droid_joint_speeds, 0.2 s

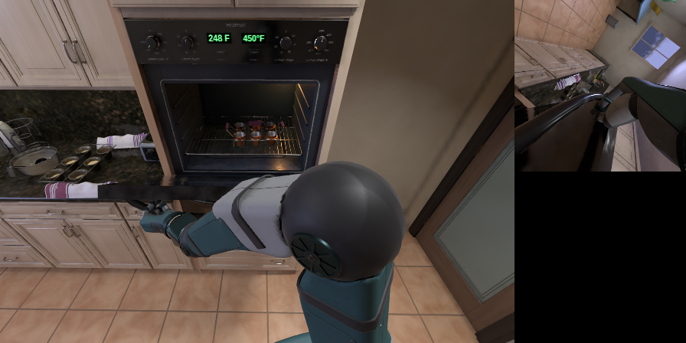R joints -37 8 134 -38 -90, 525 307 468, 98 -2 -20, -1 99 -14, 0, tips 13 46 122, 21 51 126, 4 52 126. Torso joints 841. Base. Head -15 38. Camera 23 152 945, 76 -20 -62, -26 -97 0

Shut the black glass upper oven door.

[0.23, -0.21, -0.35, 0.48, -0.01, 1.00, 0.000, 0.000, 0.000, 0.000, 0.000, 0.000, 0.000, 0.000, 0.000, 0.000, 0.000, 0.000, 0.00, 0.00, 0.00]
